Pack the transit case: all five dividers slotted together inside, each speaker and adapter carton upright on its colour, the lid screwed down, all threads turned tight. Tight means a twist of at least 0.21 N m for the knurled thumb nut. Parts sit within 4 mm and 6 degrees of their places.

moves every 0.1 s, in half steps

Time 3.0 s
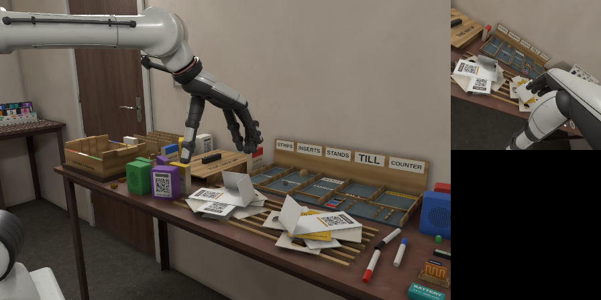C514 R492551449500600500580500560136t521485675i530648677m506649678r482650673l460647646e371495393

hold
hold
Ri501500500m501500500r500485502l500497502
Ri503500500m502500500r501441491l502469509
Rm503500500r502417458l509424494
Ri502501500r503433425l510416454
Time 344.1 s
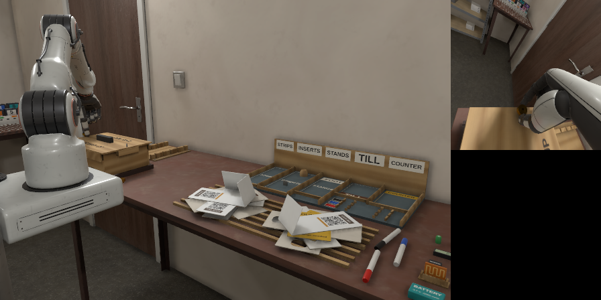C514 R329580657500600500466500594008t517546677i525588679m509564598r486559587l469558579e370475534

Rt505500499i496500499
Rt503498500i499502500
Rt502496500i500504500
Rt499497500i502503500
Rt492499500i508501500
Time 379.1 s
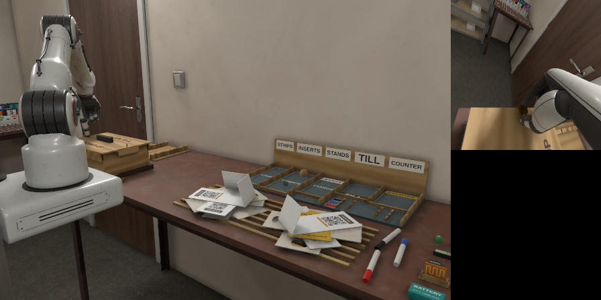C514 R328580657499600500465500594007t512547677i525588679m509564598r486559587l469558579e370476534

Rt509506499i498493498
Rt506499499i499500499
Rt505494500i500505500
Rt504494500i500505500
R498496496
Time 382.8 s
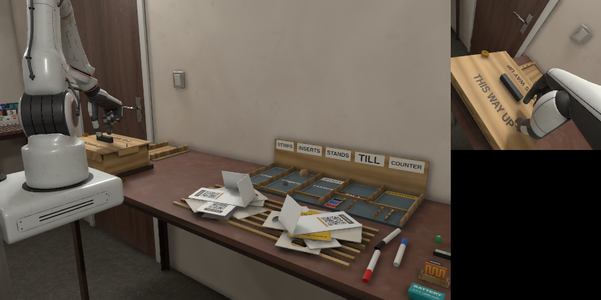C514 R371570606499600501531499595023t521535676i522598678m508562606r486557594l470555584e382445492

R566500420498530498500
R568500420496532498500
R568504420496530498500
R564512420498530498500
R554540434498526498500
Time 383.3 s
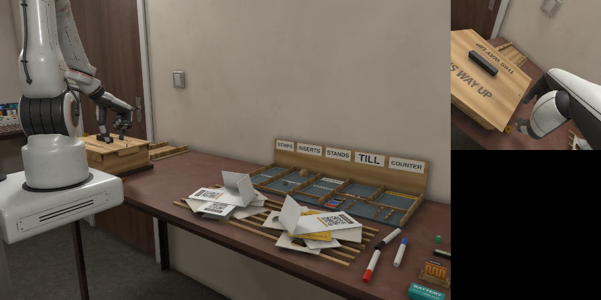C514 R388573585499600502556499583023t521535676i522598678m508562606r486557594l470555584e386442476

R540568452496518498500
R524590474496510498500
R510598492
R502598498
R500586500i500500501
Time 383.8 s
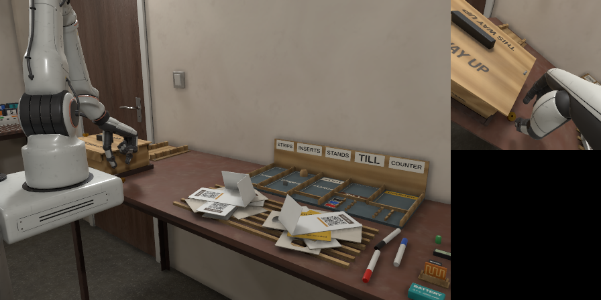C514 R392597581500600499561501579023t521535676i522598678m508562606r486557594l470555584e384445493

R500568498
R500544498
R500520498m499500500
hold
hold
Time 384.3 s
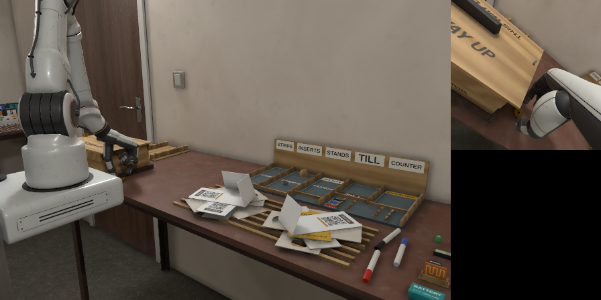C514 R392606580500600500561500579023t521535676i523598679m507562606r486557594l470555584e383450504

Ri500500499m499500500
R500500500
R500510498
R500520498
R500524498i500500501
R500520498502500498500
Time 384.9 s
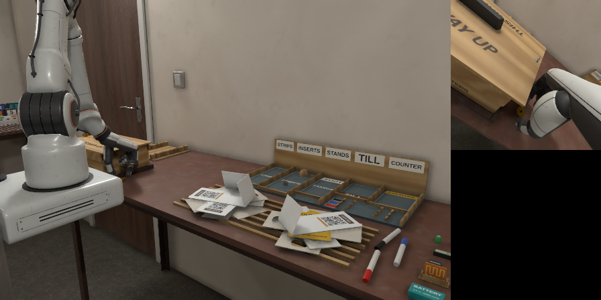C514 R392610581500600500561500579023t521535676i523598678m507562606r486557594l470555584e382452508

R500510496i501500500
Rm499500500
hold
Ri501500500
R500500498t501502500i499500500
R500502498t500504500i499498500
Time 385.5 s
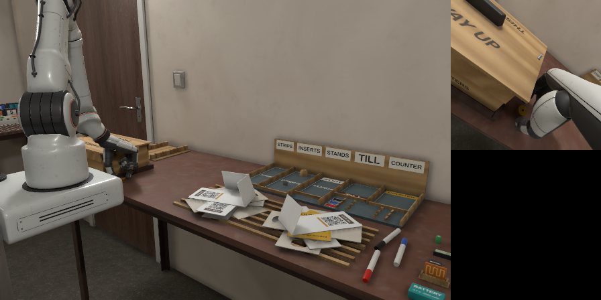C514 R392611580501600500561499579023t521536676i525598678m506562606r486557594l470555584e382453509

R502502498500500502500t500504500
Rt500504500i500497500
R502500498t500504500i499497500
Rt500503500m501501500
R500500498t500503500i498496499
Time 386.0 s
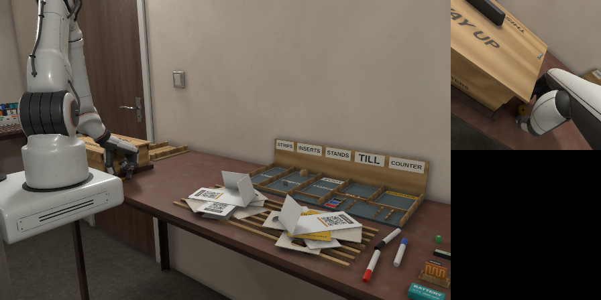C514 R392612580500600500561500579016t521542676i525596678m506561605r486557594l470555584e382453510

R500500498t500503500
Rt500503500i499496500m501500501
Rt500503500i499498500
Rt500504500i499497500
Rt500504500i499496500
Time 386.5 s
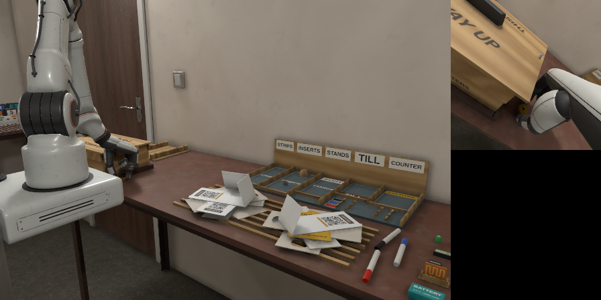C514 R392612580500600500561500579011t521545677i523593678m508561605r486557594l470555584e382453509

Rt500499500i499496500m501500500
Rt500503499i499498499
Rt501507498i500495498m501500497r500501497l500501498
R500498498t501511497i501492498m500499495r500500496l501501496
Rm500500495r500500496
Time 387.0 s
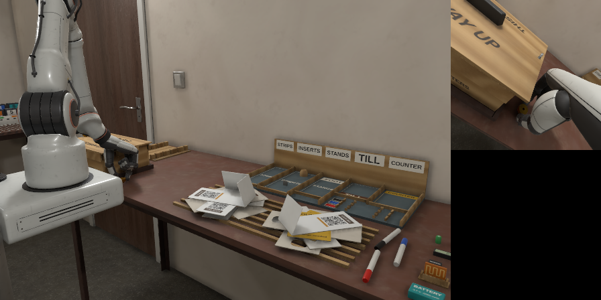C514 R392612580500600500561500579008t522546676i522591678m509561602r486557591l470556582e382453509

Rt500508498i500493498m500500495r500500496l501501496
Rt500504499i500496499m500500495r500500496l501501497
R502498498t500503499i500497499m500500496r500501496l500501497
Rm500501497r500501497l500501497
Rr499502498
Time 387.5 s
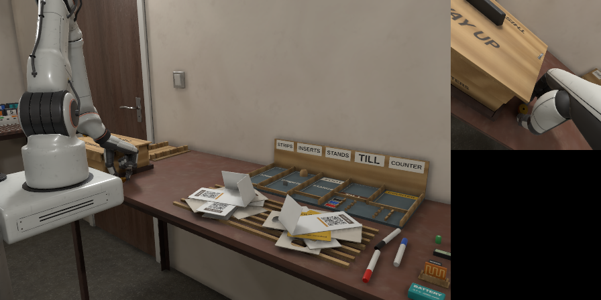C514 R392612580500600500561500579009t521546676i522592678m509562595r486558585l470558576e382453509

R500500498l501500500
hold
hold
hold
hold
R502498498
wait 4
R500500500
hold
hold
hold
Rt500501500i500499500l500499500
Rt500499500i500501500l500500501
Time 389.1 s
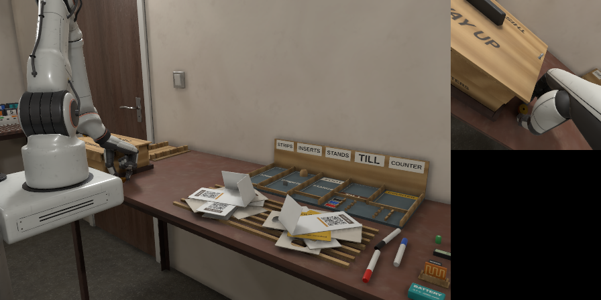C514 R392612580500600500561500579010t521546676i522591678m509562595r486559585l470558576e382453510

Rt500498500i500502500l500501500
Rt500498500i500502500l501500500
Rt500497500i500503500l501500500
Rt501492500i500507500m500500502r500499502l501499501
Rt501489500i500508500m500498505r500500503l501498504
Rt501490500i499507500m500498506r500500503l501498505
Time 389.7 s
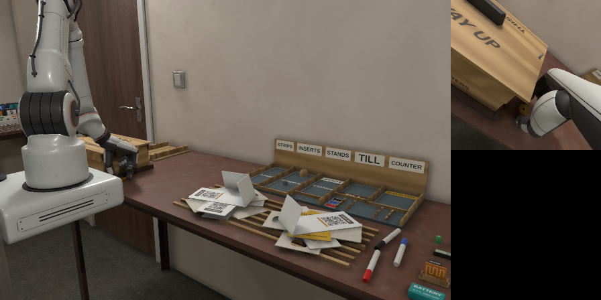C514 R392612580500600500561500579021t521538676i522599678m509562597r486558586l469557578e382453510

Rt500493500i499505500m499500507r500500503l501499505
Rt500498501i499501501m499501506r500498506l500499505
Rt500503500i500499500l500500503
Rt501508499i501495499m500501499r500500501l501500500
Rt501511498i501491498m500500495r500500496l501501496
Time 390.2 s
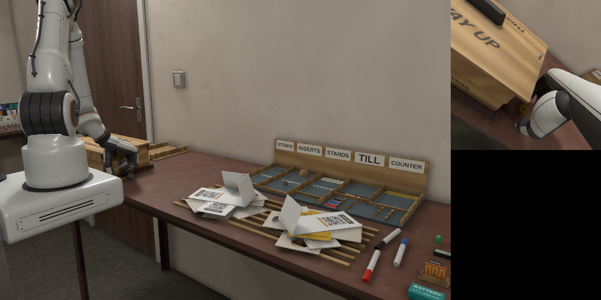C514 R392612580500600500561500579025t522535676i522601678m509561604r486557593l469555584e382453510

Rt501509499i501491499l501501496
R500496498m500500495r500500496l501501496
R500486496t499493502i499504502m500501505r500500505l500499504
R502476496i499505501m500502505r500501505l500498504
R502474496t499493501r500500503l500500503
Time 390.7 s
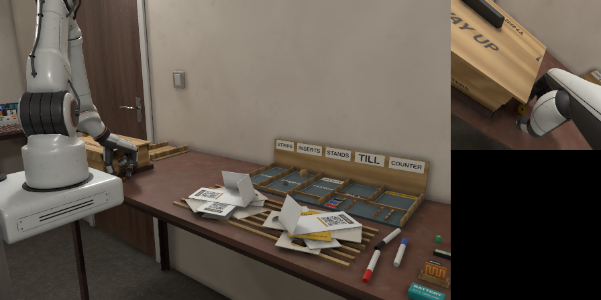C514 R392609580500600500561500579021t522537677i522598678m509562603r486557593l470555584e382451507

R502476498m500500503r500500501l501500501
R500484498m500499502
hold
hold
hold
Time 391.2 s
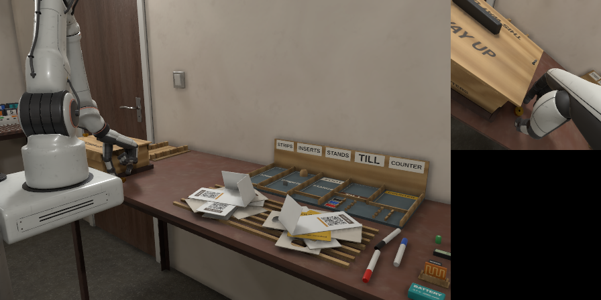C514 R392606580500600500561500579024t521535677i522599678m509562605r486557594l470555585e383450504

R504500502
R506500506
hold
hold
hold
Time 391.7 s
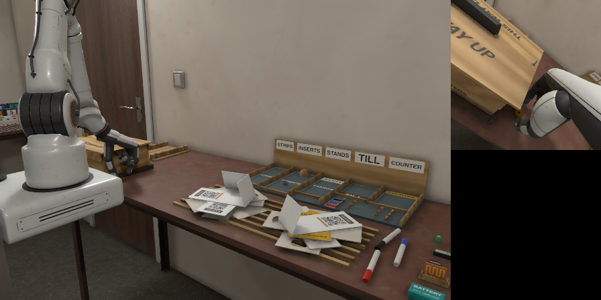C514 R392606581500600500561500579024t521535677i522599678m509562605r486557594l470555585e383450504

R500508498
R500520498
R500524498
R500520498500500498500
hold
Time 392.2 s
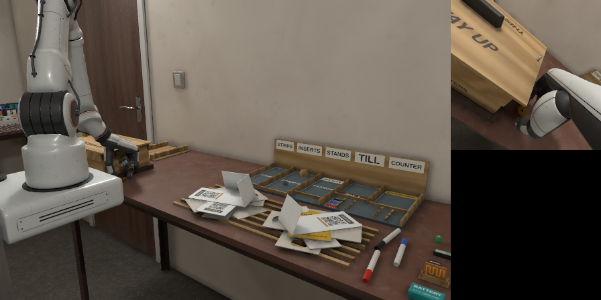C514 R392611581501600500561500579024t521535677i522599678m509562605r486557594l470555585e382452509

R500502498500500500500
hold
hold
R502500498t500503500i499499500
Rt500505500i499496500
Rt500505500
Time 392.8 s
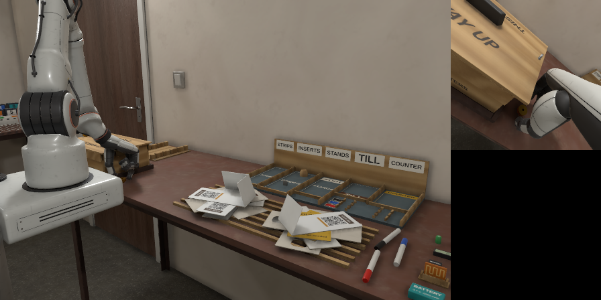C514 R392612581501600500561500579021t521538677i521598678m509561605r486557594l470555585e382453510

R500500498t500505500i500496500
Rt500504500i500495500
Rt500504500
Rt500504500i500495500
Rt500505500i500495500
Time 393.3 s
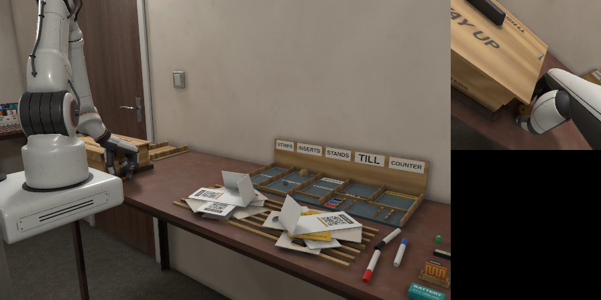C514 R392612581501600500561500579012t521543677i522591678m509561605r486557594l470555585e382453510

Rt500505500i500495500
Rt500502499i500498499
Rt501506498i501495498m500500498r500500498l500501498
R502500500t501510497i501491497m500499495r500500496l501500496
R502498500t501511497m500500495r500500496l501501496
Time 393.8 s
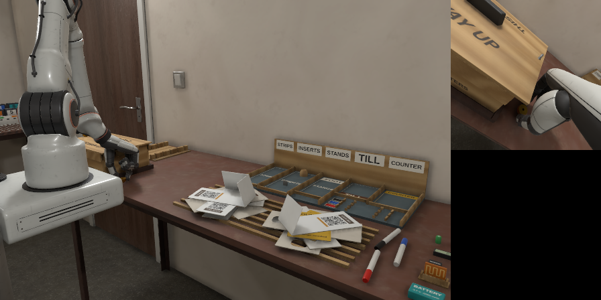C514 R392612581501600500561500579009t521545677i522589678m509562603r486557591l470556583e382453510

Rm500500495r500500496l501501496
R500496498t501508498i501493498m500500495r500500496l501501496
Rt501505499i501496499r500501496
Rt500504499i500497499m500500496r500501496l500501497
Rm500501497
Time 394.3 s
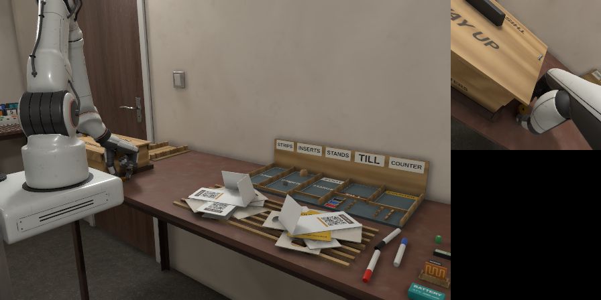C514 R392611581501600500561500579009t521545676i522590678m509562596r486558585l470557577e382453510

R502500498r499502498
Rm500501500r499502500
R500500498
hold
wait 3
R502496498
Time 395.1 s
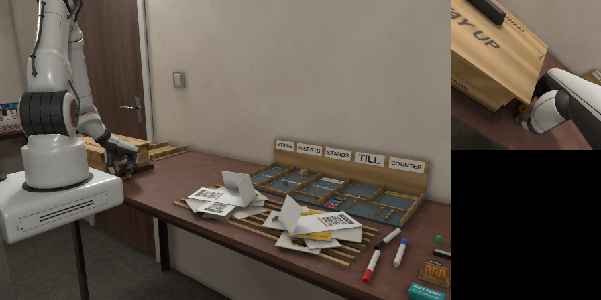C514 R392612581501600500561500579010t521545676i522590678m509563594r486559584l470558576e382453510

hold
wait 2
R500500498
hold
R500500500
hold
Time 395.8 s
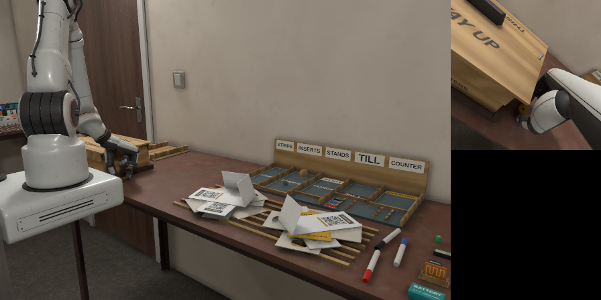C514 R392612581501600500561500579010t521545676i522590678m509563594r486559584l470558576e382453510

hold
hold
Rt501502500i500498500
Rt499500500i500499500
Rt500499500i500501500
Rt500498500i500502500
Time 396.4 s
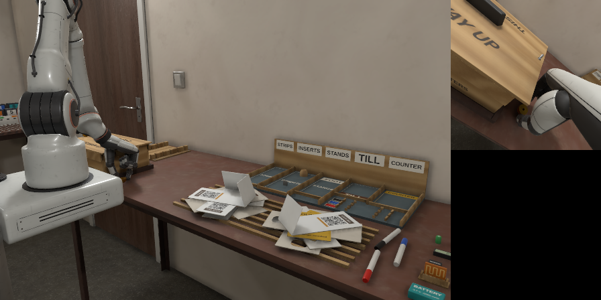C514 R392612581501600500561500579012t521544677i522592678m509563595r486559584l470558576e382453510

Rt500498500i500502500
Rt500497500i500503500
Rt501490500i500507500m500500503r500500503l500499502
Rt501489500m500498505r500498506l501497504
Rt501494500i500503500m500498506r500498507l501497504
Rt500499500m500498505r500498505l501498504
